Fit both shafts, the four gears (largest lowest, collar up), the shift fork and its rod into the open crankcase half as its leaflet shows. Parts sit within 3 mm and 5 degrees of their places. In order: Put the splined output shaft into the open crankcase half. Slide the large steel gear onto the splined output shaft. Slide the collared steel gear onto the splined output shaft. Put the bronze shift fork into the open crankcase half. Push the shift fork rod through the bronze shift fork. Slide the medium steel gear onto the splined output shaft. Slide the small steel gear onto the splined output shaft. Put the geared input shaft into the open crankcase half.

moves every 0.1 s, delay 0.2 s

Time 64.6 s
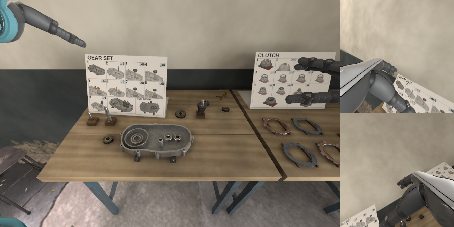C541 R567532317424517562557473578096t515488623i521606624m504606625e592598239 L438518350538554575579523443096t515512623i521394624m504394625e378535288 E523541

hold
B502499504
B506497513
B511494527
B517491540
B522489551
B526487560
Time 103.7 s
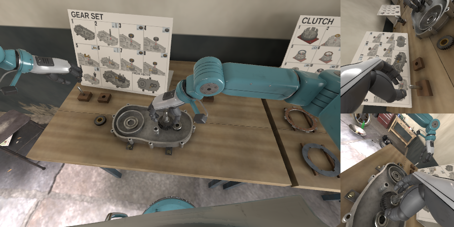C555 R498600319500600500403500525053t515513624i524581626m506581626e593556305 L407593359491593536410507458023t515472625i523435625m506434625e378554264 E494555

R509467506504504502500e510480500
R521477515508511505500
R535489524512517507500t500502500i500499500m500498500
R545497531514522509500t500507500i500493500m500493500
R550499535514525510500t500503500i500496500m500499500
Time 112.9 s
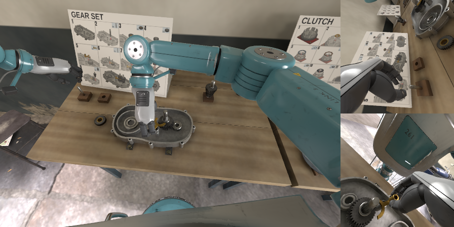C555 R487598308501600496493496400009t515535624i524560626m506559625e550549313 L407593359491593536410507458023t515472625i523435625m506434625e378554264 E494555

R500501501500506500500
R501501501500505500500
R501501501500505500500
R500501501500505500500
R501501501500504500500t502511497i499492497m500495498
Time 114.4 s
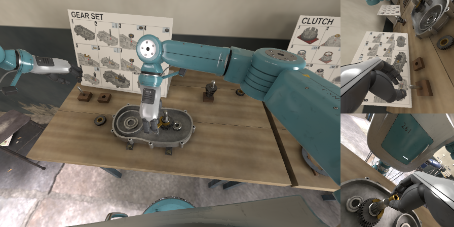C555 R490599311501600497479497402010t515535624i524559625m506559625e556550314 L407593359491593536410507458023t515472625i523435625m506434625e378554264 E494555

hold
Rt502509497m500497499
Rt502510497i499493498m500496499
Rt502512496m500496498
Rt501507498i499496499m500497499
Rt500501500i500499500m500500499
Rt500499500i500501500m500501500
R500500500t500498500i500502500m500502500
Rt500498500i499502500m500502501
Rt500497500i499503500m500503500
Rt500494500i500505500m500507500
Ri500505500m500506500
Ri500503500m500503501
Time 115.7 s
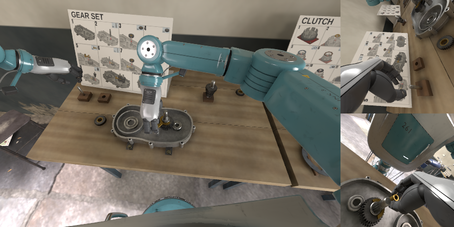C555 R490600311501600497479497402016t515531624i523563625m506562625e556551314 L407593359491593536410507458023t515472625i523435625m506434625e378554264 E494555

Ri500501500
R500497500 L500501500498500499500
R500492500e501492502 L500502501495500498500
R502479501501501501500 L499506502488501495500
R506466503502503501500 L498510503481501492500
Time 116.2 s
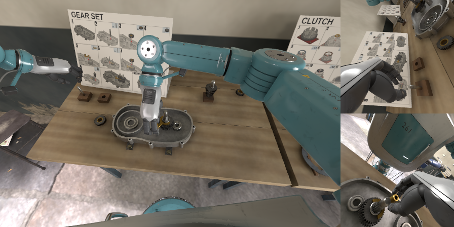C555 R490599311501600497479497402025t515527624i523567625m506567626e556549314 L407593359491593535410507458023t515472625i523435625m506434625e379554265 E494555

R518460508506510504500 L499514503479501491500
R532463515511517507500 L500517502482500493500
R547474521514524510500e578485490 L501516500488500496500
R555487525514529512500t500498500i500502500m501502500e587493478 L500513500t500497500i500501500m500502500
R558498527511531512500t500493500i500507500m501508500e583501468 L499509500499500500500t500494500i500504500m500505500
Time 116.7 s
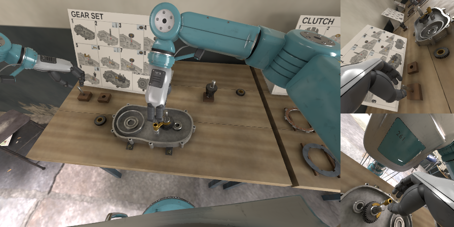C555 R499582316494599510462507408025t515527624i523567625m506567626e578540313 L407600358504600505410506457023t515472625i523435625m506434625e390554280 E494555

R557504528508531510500t500489500i500511500m500511500 L500506500
R557510529505530507500 Lt500495500i500504500m500505500
R557515529502530505500 Lt500495500i500504500m500505500
R557519529500531505500 Lt500495500i500504500m500505500
R557521530499531505500 Lt500495500i500504500m500505500
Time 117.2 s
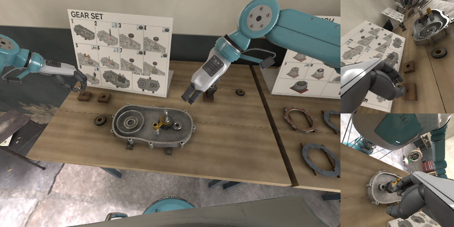C555 R529582331490594531418509444045t515517624i524577625m506577626e614542294 L407604358505600502410505457012t515466625i523439625m506440625e391555280 E494555

R556522530499531504500e525500468 Lt500495500i500504500m500505500
R556522530499531503500 Lt500500499i500504500m500500499
R556522530500531503500 Li500505500m500499499
R556523529501530504500 Li500505500
R552520527503527505500 Lt500497500i500500499m500502500
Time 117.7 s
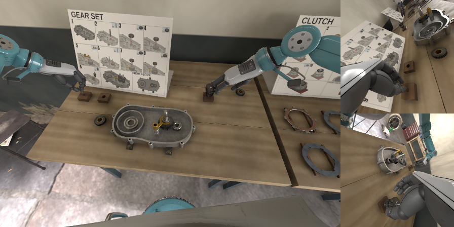C555 R559594347501595533400501498047t515516624i524578625m506578626e627544277 L407604358505600503410505457004t515463625i524445625m506443626e392555280 E494555

R545517523504524505500 Lt501492499i499501499m500504499
R531512516504517504500 Lt501492498
R517507509503509502500 Li499502499m500504498
Lt500494498i500503499
R501501501500501500500 Lm500505498
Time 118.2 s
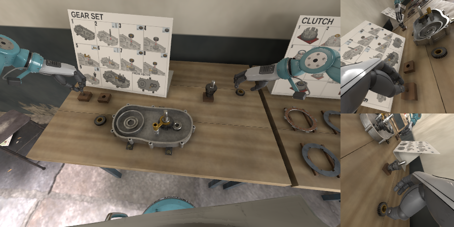C555 R582602358507593535408492538047t515516624i524578625m506578626e630545271 L407604358505600503410505457001t516461624i523446625m506443626e391555280 E494555

R500500500
hold
hold
L500497500
L500491500
L500479499
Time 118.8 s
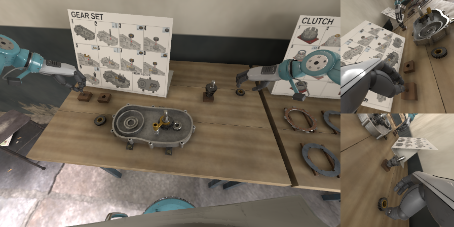C555 R583603359507593536408492539047t515516624i524578625m506578626e630545270 L407604358505600503410505457001t516461624i524448625m506444625e391555280 E494555

L503467498
L512458493500502500500e489483495
L523454487500504500500
L536460479499507499500
L546470474499509499500t499492498i499501500
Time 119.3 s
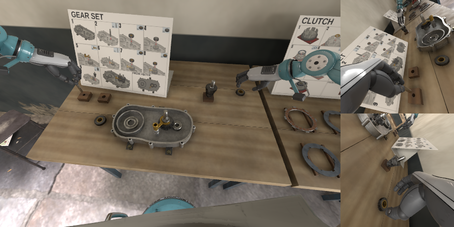C555 R583603359507593536408492539047t515516624i524578625m506578626e630545270 L410588356504600503409505458001t516461624i524448625m506444625e387548278 E494555

L551484471499510499500t499491497m500505497
L553494470500510499500i499502499m500506497
L554499469500509499500e498504497
L554500469499510499500e501503500
L554500469499510498500e505504505
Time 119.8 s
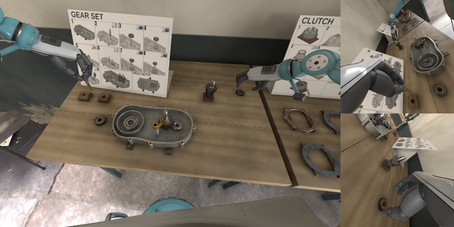C555 R583603359507593536408492539047t515516624i524578625m506578626e630545270 L435577342505600502404505473000t515461624i523447625m507443625e384549274 E494555

L555501470500510498500e508505508
L554501470500510499500
L554500470500510499500
L554500470500510499500
L552501470500510499500
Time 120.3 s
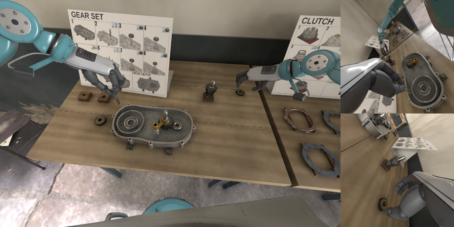C555 R583603359507593536408492539047t515516624i524578625m506578626e630545271 L460578327506600501401506489000t515461624i523447625m507443625e387550277 E494555

L547503473499509499500
L540505477499507499500
L526508485500504499500e512503509
L513509492500502499500
L505506497500501499500
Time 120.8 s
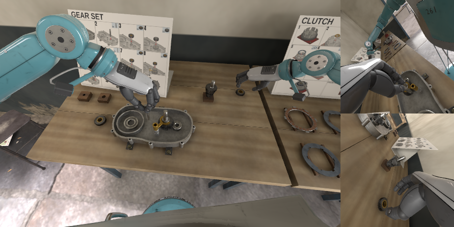C555 R583603359507593536408492539047t515516624i524578625m506578626e630545270 L487579311507600499400507506000t515461624i523447625m507443625e399553287 E494555

Lt499491497i500501500m499507497
hold
hold
Lt499494498m499506498
L499500500502500500500
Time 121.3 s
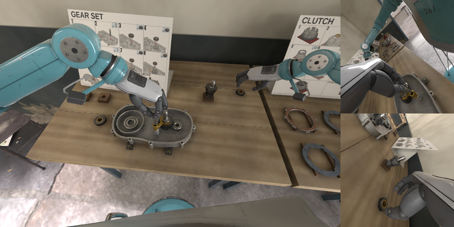C555 R583602359507593536408492539047t515516624i524578625m506578626e630545270 L489581310508600499401508507000t515460624i524447625m506444625e399554287 E494555

L499501500503500501500
L500502499503500501500
L500502499503500501500
L500502500
L500503500
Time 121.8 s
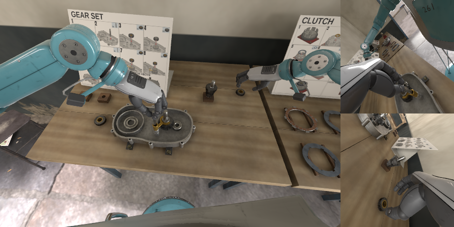C555 R583602359507593536408492539047t515516624i524578625m506578626e630545270 L489582310507600503400507507000t515461624i524447625m506444626e399554287 E494555

L500503500
L500503500
L500502500
L500503500
L500500500t498493498m500506497
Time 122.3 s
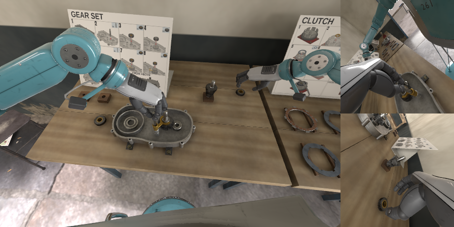C555 R583602359507593536408492539047t515516624i524578625m506578626e630545270 L489583310507600504400506508000t515460624i524447625m506444626e399554286 E494555

hold
hold
hold
hold
hold
L500497500t499494498
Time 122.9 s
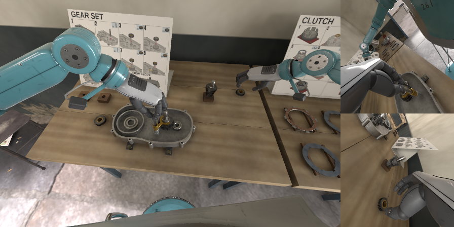C555 R583602359507593536408492539047t515516624i524578625m506578626e630545270 L489583310506600504400506508000t515460624i524447625m506444626e399554286 E494555

L500494499
L500495500
L500498500
hold
hold
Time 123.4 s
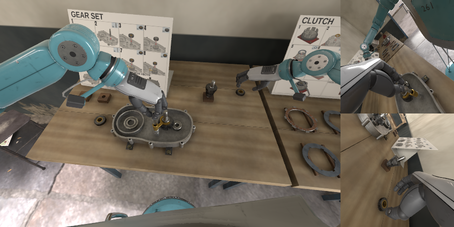C555 R583602359507593536408492539047t515516624i524578625m506578626e630545270 L489581310506600504400506508000t515460624i524447625m506444626e399553287 E494555

hold
L500501499
L500502499
L500502499500500501500
L500502500
L500502500
L500503500
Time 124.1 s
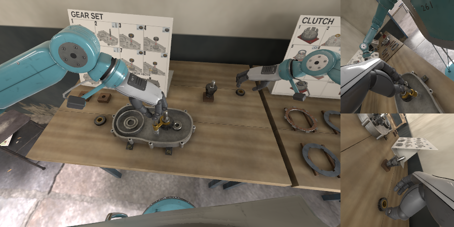C555 R583602359507593536408492539047t515516624i524578625m506578626e630545270 L489582310506600504400505508000t515460624i524447625m506444626e399554287 E494555

hold
L500502500
L500502500
L500503500
L500504500
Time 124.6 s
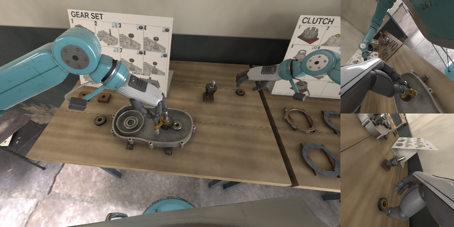C555 R583602359507593536408492539047t515516624i524578625m506578626e630545270 L489583310506600504400505508000t515460624i524447625m506444626e399554286 E494555

L500504500
L499504500
L499505500
L500505500
L500504500
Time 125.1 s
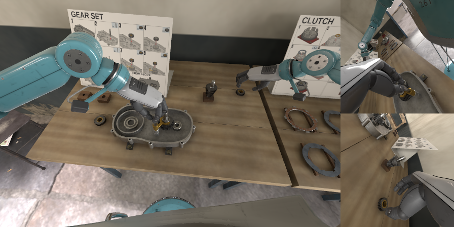C555 R583602359507593536408492539047t515516624i524578625m506578626e630545270 L489586310506600504400505508000t515461624i524447625m506444626e398555286 E494555

L500504500
L500505500
L500505500
L500505500
L500504500
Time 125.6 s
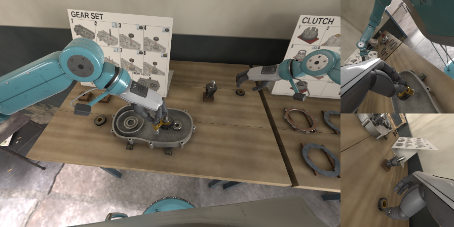C555 R583602359507593536408492539047t515516624i524578625m506578626e630545270 L489588310506600504400505508000t515461624i524447625m506444626e398556286 E494555

L500505500
L500505500
L500505500
L500505500
L500505500
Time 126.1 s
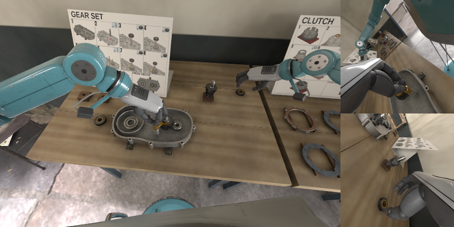C555 R583602359507593536408492539047t515516624i524578625m506578626e630545270 L489591310506600504400505508000t515461624i524447625m506444626e398558285 E494555

L500505500
L500504500
L500504500
L500505500
L500505500
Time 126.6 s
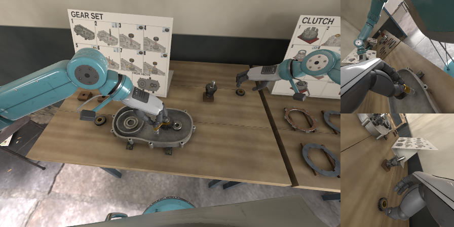C555 R583602359507593536408492539047t515516624i524578625m506578626e630545270 L489593310506600504400505508000t515461624i524447625m506444626e398559284 E494555

L500503500
L500502500
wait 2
Lt499497499i500501500m500503499
L500500500t500499500i500499500m500500501
Lt500501500m500499500
Lt500502500i500498500m500498500
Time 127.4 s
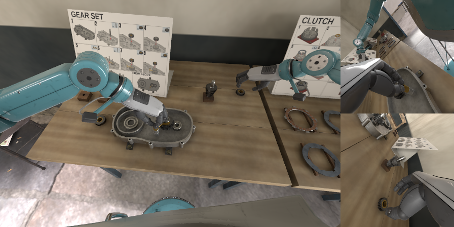C555 R583603359507593536408492539047t515516624i524578625m506578626e630545270 L489594310506600504400505507001t515461625i524447625m506444626e398560284 E494555

Lt500502500i500497500m500498499
Lt500503500i500496500m500497500
Lt500508500i500490500m500492500
Lt500507500i500492501m500493500
Lm500497500
Li500498500
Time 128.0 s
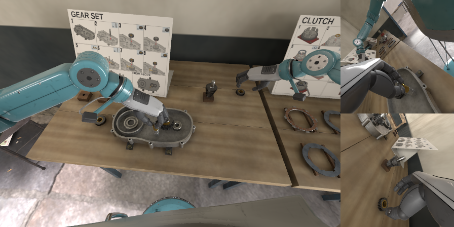C555 R583602359507593536408492539047t515516624i524578625m506578626e630545270 L489595310506600504400505508014t515467625i524440625m506437626e398560284 E494555

L500497500
L500493500
L496485500502499499500
L489476501505496498500
L475475503509491497500
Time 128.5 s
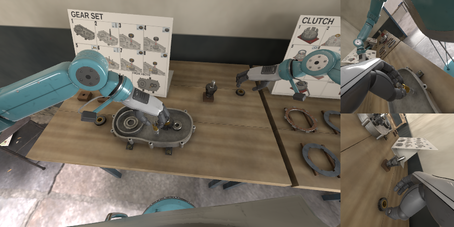C555 R583602359507593536408492539047t515516624i524578625m506578626e630545270 L489593310506600504400505508019t515470625i524436625m506436626e398559284 E494555

L459482507514485496500
L446493510514481497500t500505500i500495500m501495500
L438502511509478498500t500511500i500490500m501490500e457489443
L436514513505477498500t500516500i500485500m500485500e464489442
L436527514503477499500i500488500m500488500e473492445
